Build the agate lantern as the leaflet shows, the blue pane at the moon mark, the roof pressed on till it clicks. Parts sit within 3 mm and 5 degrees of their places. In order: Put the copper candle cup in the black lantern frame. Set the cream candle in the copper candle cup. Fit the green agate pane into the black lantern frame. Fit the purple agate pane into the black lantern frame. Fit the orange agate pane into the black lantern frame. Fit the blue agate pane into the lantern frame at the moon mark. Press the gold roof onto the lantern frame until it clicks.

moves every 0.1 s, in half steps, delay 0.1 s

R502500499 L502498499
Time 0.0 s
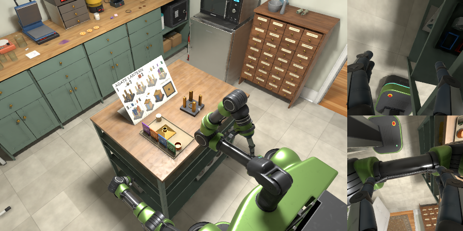C548 R569719402500600500434500576126t500425646i512574647m488574647e538744434 L416865416497600504550498586126t500575645i512426647m488426647e473800340

R502498499 L502496499
R502492499e500498500 L500492498e497490503
R502484499e500490500 L500484498e497482503
R502476499e500482500 L500476498e497472503
R502470499e500474500 L502468499e497464503
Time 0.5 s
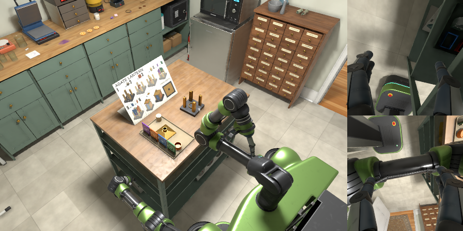C548 R569717402500600500434500576126t500425646i512574647m488574647e538743434 L416863416497600504550498586126t500575645i512426647m488426647e473799340

R502462499e500468500 L502460499e497458503
R502454499e500460500 L502452500e497452503
R502446499e500452500 L502444500e498450501
R502440499e500444500 L500438498e498448501
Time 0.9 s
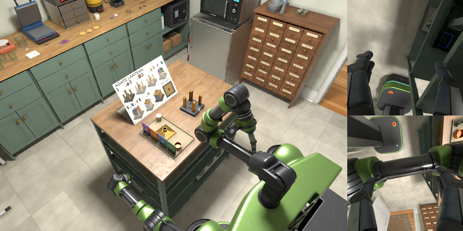C548 R569710402500600500434500576126t500425646i512574647m488574647e538736434 L416856416497600504550498586126t500575645i512426647m488426647e473793340

R502440499e500446500 L500440498e498446501
R502444499e500448500 L500442498e498446501
R500448498e500452500 L502446499e497446503
R500450498e500454500 L502448499e497446503
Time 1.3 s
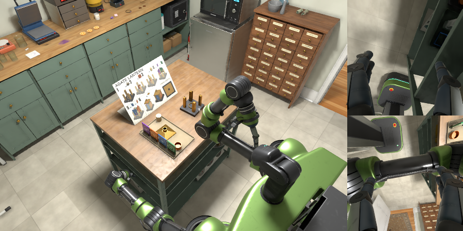C548 R569700402500600500434500576126t500425646i512574647m488574647e538726434 L416846416497600504550498586126t500575645i512426647m488426647e473785340

R502448499e500454500 L502448499e497444503
R502448499e502452500 L502446500e497444503
R502446499e502450500 L502444500e497444503
R502448499e500454500 L502448499e497444503
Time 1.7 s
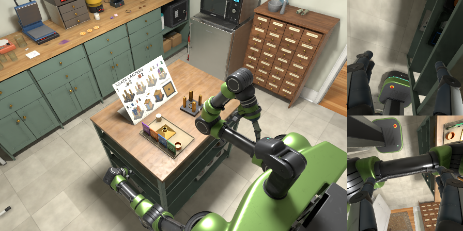C548 R569691402500600500434500576126t500425646i512574647m488574647e538718434 L416838416497600504550498586126t500575645i512426647m488426647e473776340

R502448499e500452500 L500446498e497444503
R502450499e500454500 L500448498e497444503
R502450499e500454500 L500448498e497444503
R502446499e500452500 L502446499e497444503
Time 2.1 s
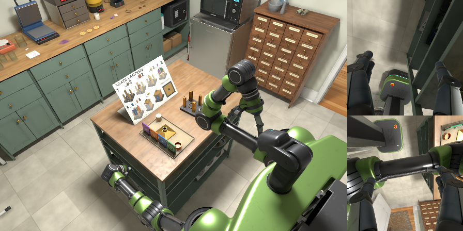C548 R569682402500600500434500576126t500425646i512574647m488574647e538709434 L416829416497600504550498586126t500575645i512426647m488426647e473767340

R502446499e500452500 L502446499e497444503
R502448499e500452500 L502446499e497444503
R502450499e500454500 L502448499e497444503
R502446499e500450500 L502444499e497444503
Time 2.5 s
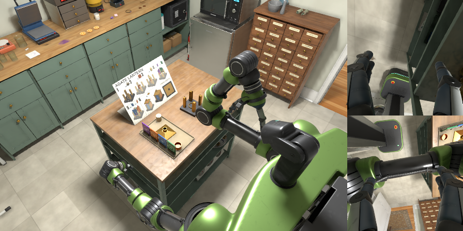C548 R569673402500600500434500576126t500425646i512574647m488574647e538700434 L416820416497600504550498586126t500575645i512426647m488426647e473758340

R502446499e500450500 L502444499e497444503
R503446497e500452500 L500444498e497444503
R503450497e500454500 L500448498e497444503
R502450499e500454500 L500448498e497444503
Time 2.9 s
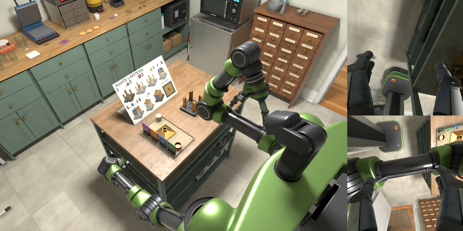C548 R569664402500600500434500576126t500425646i512574647m488574647e538691434 L416811416497600504550498586126t500575645i512426647m488426647e473749340

R502450499e502456500 L502448500e497444503
R502450499e502456500 L502448500e497444503
R502448499e500452500 L502446499e497444503
R502448499e500454500 L502448499e497444503
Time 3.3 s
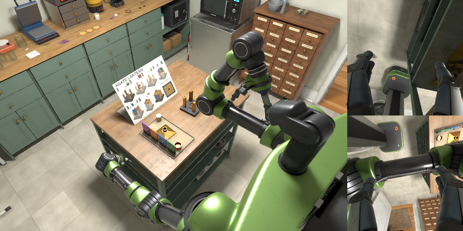C548 R569656402500600500434500576126t500425646i512574647m488574647e538682434 L416802416497600504550498586126t500575645i512426647m488426647e473740340

R502446499e500452500 L502446499e497444503
R502450499e500454500 L502448499e497444503
R502448499e500454500 L502446499e497444503
R502448499e500454500 L502448499e497444503
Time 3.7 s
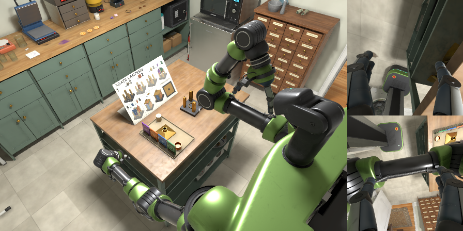C548 R569647402500600500434500576126t500425646i512574647m488574647e538673434 L416793416497600504550498586126t500575645i512426647m488426647e473732340

R503448497e500452500 L502448499e497444503
R503448497e500452500 L500446498e497444503
R503450497e500454500 L500446498e497444503
R502450499e502454500 L500446498e497444503
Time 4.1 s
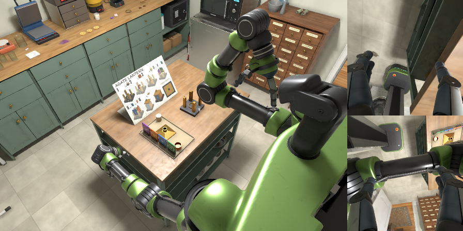C548 R569638402500600500435500576126t500425646i512574647m488574647e538664434 L416784416497600504550498586126t500575645i512426647m488426647e473723340

R502448499e502452500 L502446499e497444503
R502448499e502452500 L502446499e497444503
R502448499e502452500 L502448499e497444503
R502448499e502454500 L502448499e497444503
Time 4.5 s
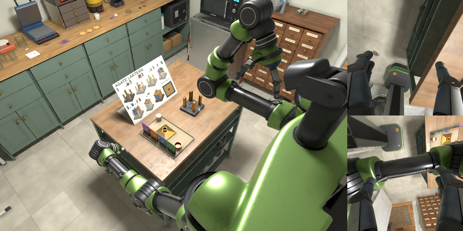C548 R569629402500600500435500576126t500425646i512574647m488574647e538656434 L416775416497600504550498586126t500575645i512426647m488426647e473714340

R502452499e502456500 L502450499e497444503
R502458499e502462500 L502456499e495444505
R503466497e502470499 L502464499e495446505
R502474499 L502472499e495458505
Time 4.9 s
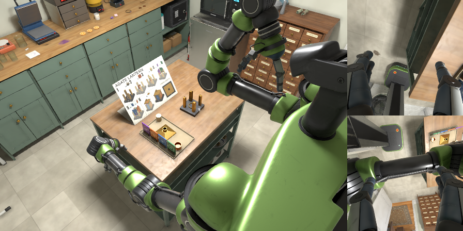C548 R569621402500600500435500576126t500425646i512574647m488574647e538647434 L416768416497600504550498586126t500575645i512426647m488426647e473705340

R502482499 L502480499e497472503
hold
R502494499
hold
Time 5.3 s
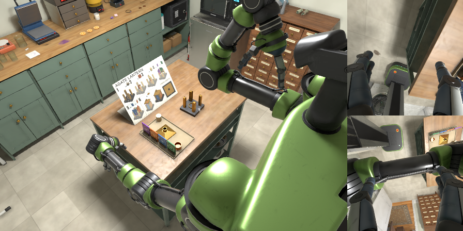C548 R569619402500600500434500576126t500425646i512574647m488574647e538644434 L416765416497600504550498586126t500575645i512426647m488426647e473700340

hold
hold
L508494485501506502500t500496500i500504500m500504500
L514490475505516505500t500488500i500512500m500512500
L520488462509536514500t500488500i500512500m500512500
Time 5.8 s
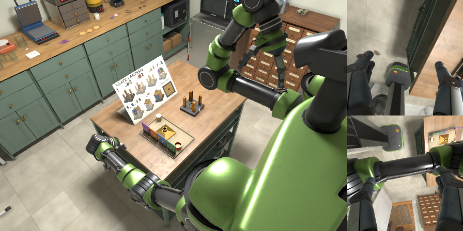C548 R569619402500600500435500576126t500425646i512574647m488574647e538644434 L417765415496600505552498585126t500573646i512428647m488428647e473701339

L520486458513556524500t500489500i500511500m500511500
L520488458515572530500t500489500i500511500m500511500
L520488462514580536500t500489500i500511500m500511500
L521490466511582540500t500489500i500511500m500511500
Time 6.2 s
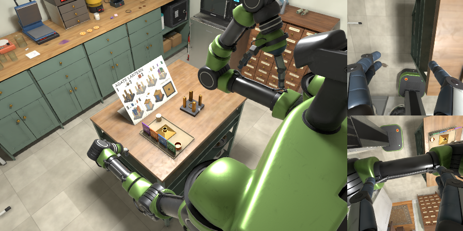C548 R569619402500600500434500576126t500425646i512574647m488574647e538644434 L420763408486598515577501564097t500558646i512444647m488444647e479708332

L519490465506582543500t500489500i500511500m500511500
L518490467501580546500t500489500i500511500m500511500
L518490467498580549500t500494500i500505500m500505500
L520490468494578550500t500492499i500506499m500506499
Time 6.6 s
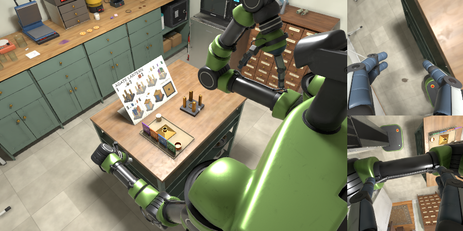C548 R569619402500600500435500576126t500425646i512574647m488574647e538644434 L422761403471591530595523521071t500545646i512456647m488456647e485714326

L521490466490576551500t500498500i500503500m500503500
L519490465485574552500t500493499i500506499m500506499
L519492465481574555500t500481496i500515498m500515498
L518492467477572554500t500494500i500504500m500504500
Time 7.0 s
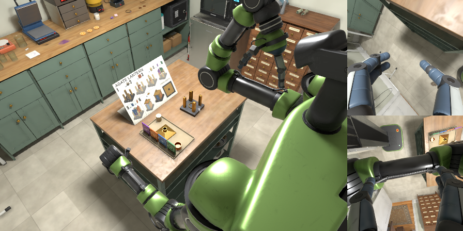C548 R569619402500600500434500576126t500425646i512574647m488574647e538644434 L425759398461582541583551477060t500539645i512462646m488462646e493719321

L518490467472572555500t500504501i500498501m500498501
L516490467468570554500
L519490465465570553500
L519490465463568553500
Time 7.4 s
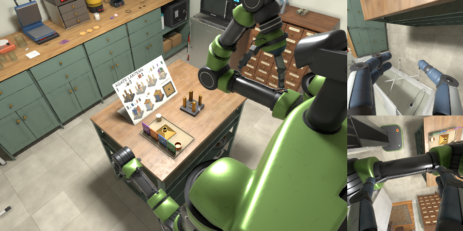C548 R569619402500600500434500576126t500425646i512574647m488574647e538644434 L427758392454575547545565439058t500538646i512463647m488463647e502722316

L519488465459566552500
L516488467455566549500
L516488467454566546500
L516490467450566544500
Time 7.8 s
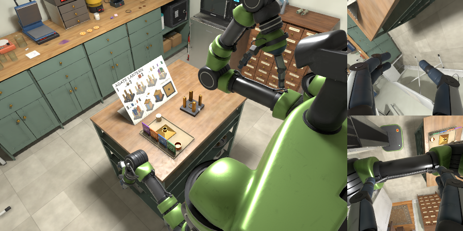C548 R569619402500600500434500576126t500425646i512574647m488574647e538644434 L430756387451573548496553415059t500539646i512462647m488462647e510725309

L517490465449566541500
L516488467447568539500
L516488467448568537500
L516488467447570532500
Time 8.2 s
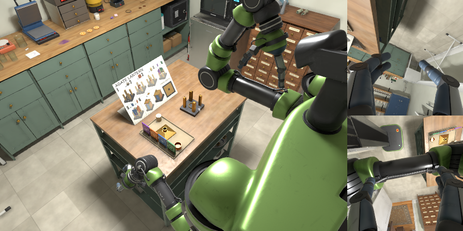C548 R569619402500600500434500576126t500425646i512574647m488574647e538644434 L432754381452575545451520415059t500539646i512462647m488462647e516726302

L514490466445570530500
L514490466446570526500
L514490466447572522500
L514490466448574518500
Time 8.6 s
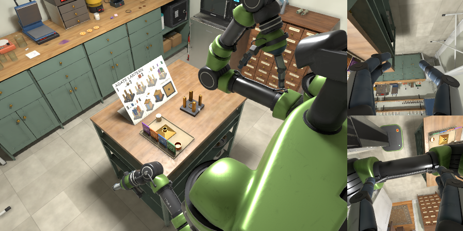C548 R569619402500600500434500576126t500425646i512574647m488574647e538644434 L435753375457581539420486442060t500539646i512462647m488462647e521726295

L514490466449576516500
L514492466452576513500
L514492466454576512500
L515498463459570509500
